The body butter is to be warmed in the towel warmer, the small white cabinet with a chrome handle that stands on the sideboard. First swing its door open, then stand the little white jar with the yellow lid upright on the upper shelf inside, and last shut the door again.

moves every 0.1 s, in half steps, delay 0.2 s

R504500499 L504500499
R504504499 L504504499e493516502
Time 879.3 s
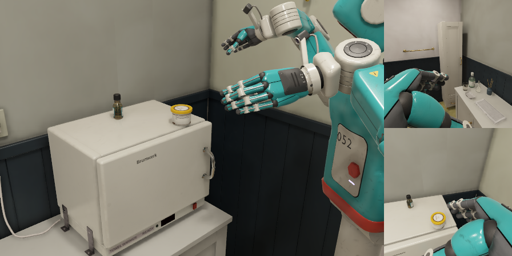C523 R522546486423564498495497600063t510492581i514569582m503570583r492570580l481569568e579540507 L518543382427554542562526574063t510508581i514431582m503430583r492430580l481431568e571553336

R504516499e491522501 L503516499e482542509
R503534499e489540503 L503534499e477568514
R502548501e491550503 L503546499e477580514
R502546501e493550502 L503546499e481576513
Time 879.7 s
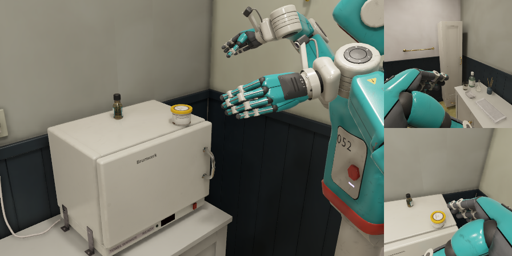C523 R522548486423564498495497600063t510492581i514569582m503570583r492570580l481569568e579542508 L518546382427554542562526574063t510508581i514431582m503430583r492430580l481431568e569557337

R504542499e494548500 L503542499e483568514
R504544499e492550500 L504544499e483570516
R504544499e491550501 L504544499e481572519
R504538499e492548500 L504540499e478568523
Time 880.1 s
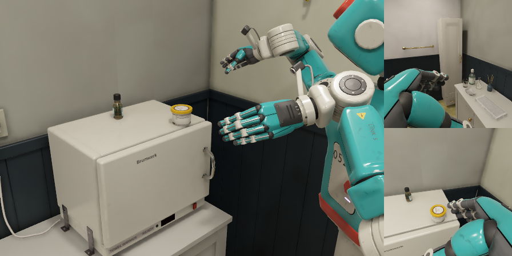C523 R522558486423564498495497600063t510492581i514569582m503570583r492570580l481569568e578553508 L518556382427554542562526574063t510508581i514431582m503430583r492430580l481431568e565573340

R504526499e490542499 L503526499e475558526
Re492524500 L503510499e480538523
Le490516514
hold
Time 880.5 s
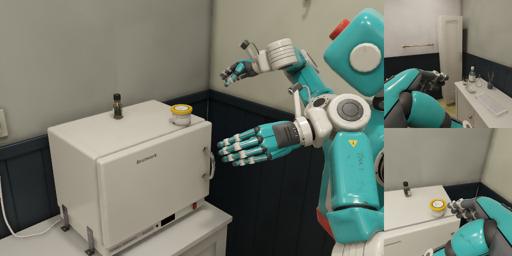C523 R522566486423564498495497600063t510492581i514569582m503570583r492570580l481569568e576563508 L518563382427554542562526574063t510508581i514431582m503430583r492430580l481431568e560587344

hold
R504500499 L505500497
hold
R499502497
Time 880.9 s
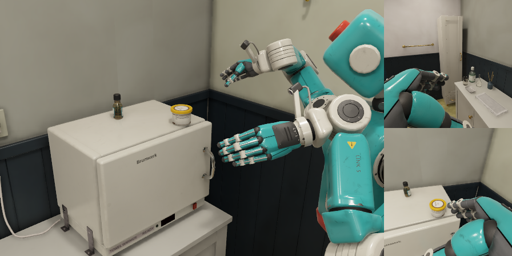C523 R522565486423564498495497600063t510492581i514569582m503570583r492570580l481569568e576563508 L518563382427554542562526574063t510508581i514431582m503430583r492430580l481431568e559588346

R490504493499496502500
R477506487499492504500e470514501
R464512482498488506500e458522500
R455520478495488509500e453530498
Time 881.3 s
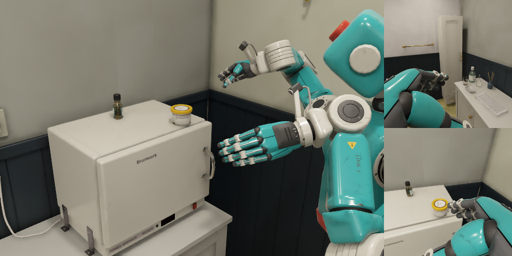C523 R521566485423564497494497600063t510492581i514569582m503570583r492570580l481569568e575564508 L518563382427554542562526574063t510508581i514431582m503430583r492430580l481431568e559588346

R447530475491488510500e449540495
R444542477487488509500e448556492
R445554481483492507500e452572487
R449568488481498509500e465584485
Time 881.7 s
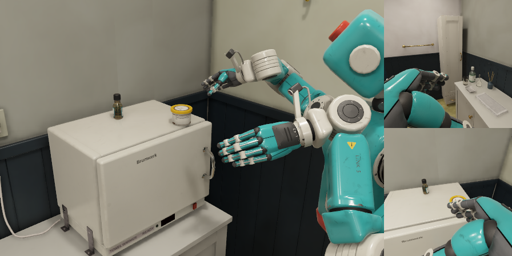C523 R509571480420559486484502599063t510492581i514569582m503570583r492570580l481569568e565570508 L518563382427554542562526574063t510508581i514431582m503430583r492430580l481431568e559589346

R458582502481506507500e482594484
R472598516482514503500e503600482
R488610532483522501500e525600480
R509616547488530498500e543596478
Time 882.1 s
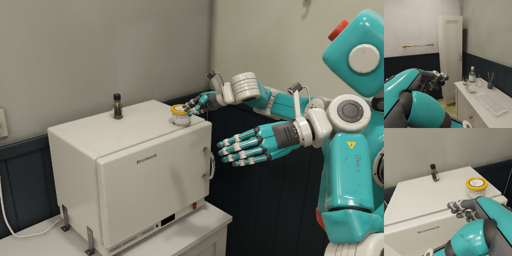C523 R497587479417552479485514598063t510492581i514569582m503570583r492570580l481569568e558587505 L518563382427554542562526574063t510508581i514431582m503430583r492430580l481431568e559588346

R530618559495538494500e558586474
R550616568501540490500e571572474
R568608571509540486500e577556474
R579594570514538483500e577540474
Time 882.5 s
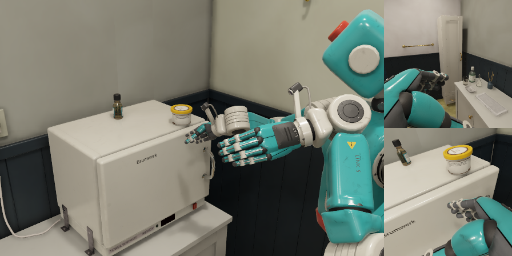C523 R498608488415552492504522598063t510492581i514569582m503570583r492570580l481569568e567607500 L518563382427554542562526574063t510508581i514431582m503430583r492430580l481431568e559588346

R583576563515534484500e572526476
R582558555517530484500e563516478
R571542543517524486500e551508482
R553526531512516489500e535502488
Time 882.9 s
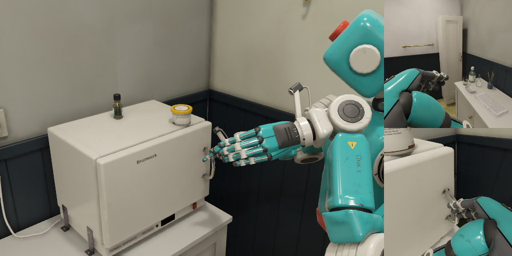C523 R514629504423561519532512594063t510492581i514569582m503570583r492570580l481569568e584617495 L518563382427554542562526574063t510508581i514431582m503430583r492430580l481431568e559588346

R535514517506508494500e521500494
R517504507503504497500e508502496
hold
hold
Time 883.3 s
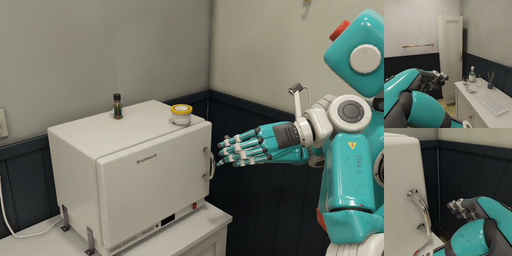C523 R526636511431564534545500589063t510492581i514569582m503570583r492570580l481569568e593617492 L518563382427554542562526574063t510508581i514431582m503430583r492430580l481431568e559589346

hold
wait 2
R505498497
hold
hold
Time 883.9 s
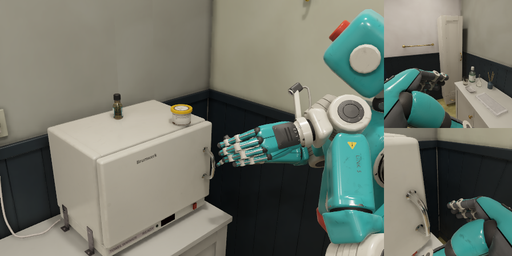C523 R526636511432564534545500589063t510492581i514569582m503570583r492570580l481569568e593617492 L518563382427554542562526574063t510508581i514431582m503430583r492430580l481431568e559588346

hold
R505516510t500505501i500495501m500495500r500495500l500496502
R506536521
R501546532t500506500i500494500m500495500r500495500
R489546536t500505500i500496500m500495500r500495500e484502504
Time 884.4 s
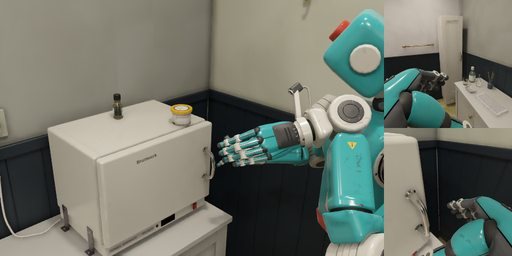C523 R526637512432564534545500589063t510493582i514568582m503569583r492569580l481568568e594618491 L518563382427554542562526574063t510508581i514431582m503430583r492430580l481431568e559588346

R475536534t500504500i500496500m500495500r500495500l500496502e469504507
R468524530t500505500i500495500m500495500r500495500l500488503e460506507
R470514522t500505500m500495500r500495500l500490502e463504503
R479508514t500505500i500496500m500495500r500495500l501496501e470502501
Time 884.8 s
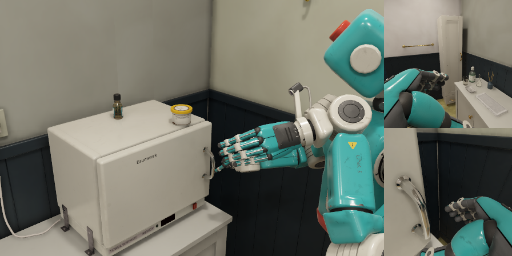C523 R524646519432564534545500589051t510500582i514561583m503562583r492562580l481564570e591618491 L518563382427554542562526574063t510508581i514431582m503430583r492430580l481431568e559589346

R489502507t500505500i500496500m500495500r500495500l500496500e483502501
Rt500504500i500496500m500495500r500495500l500496500e491502501
Rt500504500i500496500m500495500r500495500l500497500
Rt500504500i500495500m500495500r500495500l500497500
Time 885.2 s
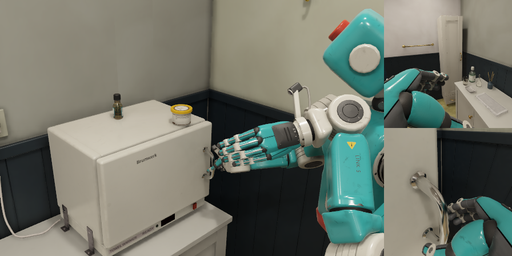C523 R518649523432564534545500589040t510506582i514556583m503556583r492556580l482555572e586619492 L518563382427554542562526574063t510508581i514431582m503430583r492430580l481431568e559588346

Rt500504500i500495500m500495500r500495500l500496500
Rt500504500i500494500m500495500r500495500
Rt500504500i500494500m500495500r500495500l500496500
Rt500504500i500494500m500495500r500495500l500495500
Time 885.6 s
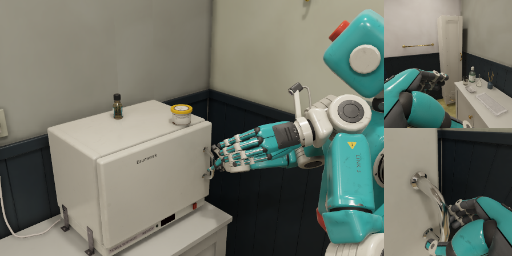C523 R518649523432564534545500589029t510511582i514550583m503550583r492550580l482549572e586619492 L518563382427554542562526574063t510508581i514431582m503430583r492430580l481431568e559588346

Rt500505500i500494500m500495500r500495500l500495500
Rt500505500i500494500m500495500r500495500l500494500
Rt500505500i500494500m500495500r500495500l500494500
Rt500505500i500494500m500495500r500495500l500494500
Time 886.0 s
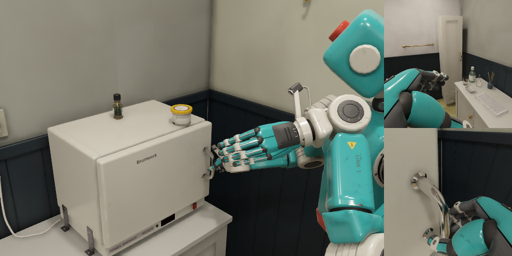C523 R518649523432564534545500589019t510515582i514544583m503544583r492544580l481545572e586619492 L518563382427554542562526574063t510508581i514431582m503430583r492430580l481431568e559589346

Rt500505500i500494500m500495500r500495500l501494500
R503500497502502501500t500505500i500494499m500495500r500495500
R512500487502504501500t500505500m500499500r500495500
R520498475500506500500t500509497i500494498m500497498r500493500l500496500
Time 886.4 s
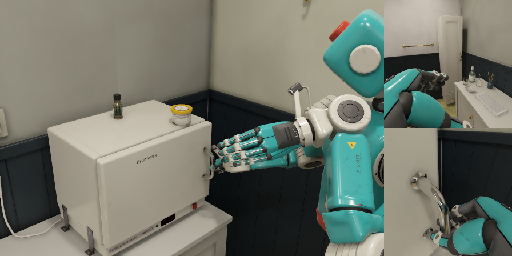C523 R518649523432564534545500589006t510521582i514536583m503538583r492538580l481537573e586619492 L518563382427554542562526574063t510508581i514431582m503430583r492430580l481431568e559589346

R533498456500510500500t502525487i498484492m500490494
R542498438500516500500t505535473i496472483m501484491
R549496417500520500500t506530472i495467481e522536442
R550498407500522500500t507523478i497478485r500503500l500502499e522544415
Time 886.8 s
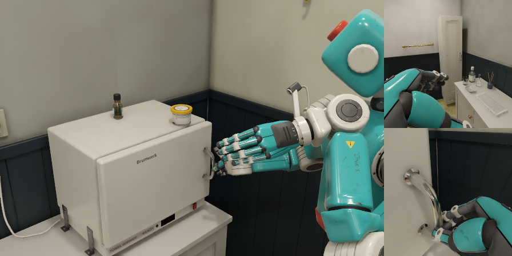C523 R522649519434564538549499587000t511530580i516542585m502536582r492531581l481532573e588621490 L518563382427554542562526574063t510508581i514431582m503430583r492430580l481431568e559589346

R547500408500524500500t505514488i498486490m501495497e518538409
R541500414500522500500t504510493i499488491m500497499
R531500428499518502500r500501500
R521500446499514502500t505510492i499488491
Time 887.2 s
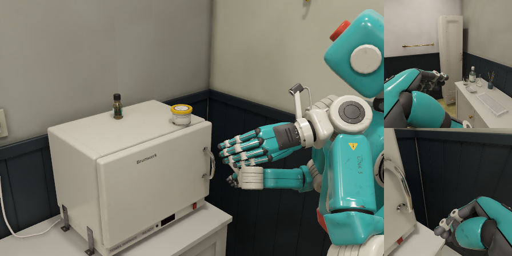C523 R532649501440564548562499578000t510546569i513523578m503526577r492531580l482532572e593628474 L518563381427554542562526574063t510508581i514431582m503430583r492430580l481431568e559589346

R511498470500508500500t504509493i499490493m500499500
Rt502502498i500495497m500502501
Rt501494503i501500500m499504503
Rt500486507i501505503m499506504
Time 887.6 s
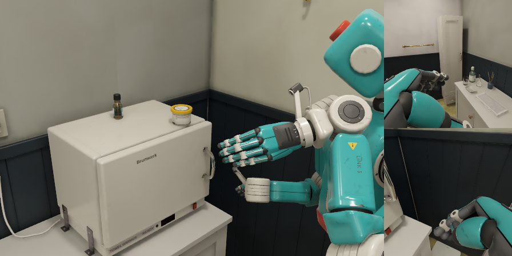C523 R536649489445564554570500571000t510547570i513523578m503526577r492532580l482533572e593631465 L518563381427554542562526574063t510508581i514431582m503430583r492430580l481431568e559588346

Rt500482508i502507503m498509505
Rt500483508i503506503m498509505
R501502503t499484508i502503501
Rt498485508i502502501
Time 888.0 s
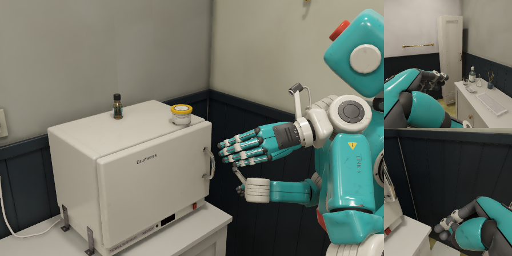C523 R536649489446564554570500571000t509543571i513528581m504525577r492532580l482533572e593631465 L518563381427554542562526574063t510508581i514431582m503430583r492430580l481431568e559588346

hold
hold
R498500514500496500500t498488506i502505501m500503501r500502500l500502501
R496500526500492500500t498480507i503512503m500510502r499510501l499509502
